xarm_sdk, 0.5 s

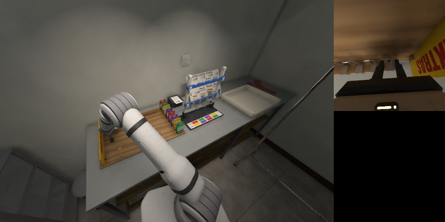R 667 403 44, 70 15 -70, -21 98 0, 30. Base. Head -14 41. Camera 5 130 715, 73 -18 -66, -24 -97 0
arm.set_servo_cartesian([666.9, 403.5, 44.2, -179.8, 45.9, -167.6])
arm.set_gripper_position(231)
base.move(0.0, 0.0, 0.0)
head.move(-14.2, 41.3)

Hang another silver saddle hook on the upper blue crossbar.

arm.set_servo_cartesian([680.4, 406.1, 29.9, -179.8, 45.9, -167.6])
arm.set_gripper_position(228)
base.move(0.2, 0.0, 0.0)
